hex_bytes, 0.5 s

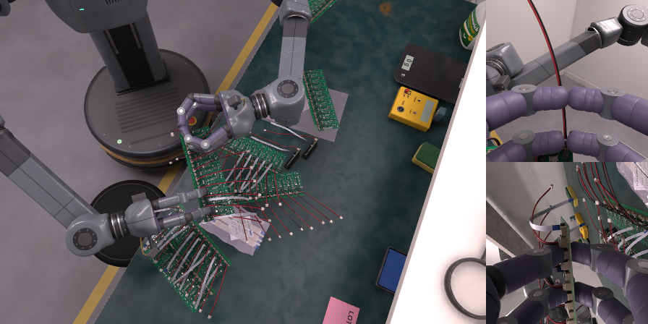R -88 849 254, 93 13 33, -24 93 29, 0, tips 22 -7 175, 22 9 175, -22 11 174, -22 -5 174. L -142 767 397, -95 10 -29, -30 -15 94, 0, tips 22 8 155, 22 -8 156, -22 -11 156, -22 9 157. Camera 1006, 1 92 39, 100 -1 0

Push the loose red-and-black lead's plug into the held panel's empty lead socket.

800800800800800800FFF80080080080080080080080080080080080080C7FB812800800800FFF800800800800800800800800800800800800
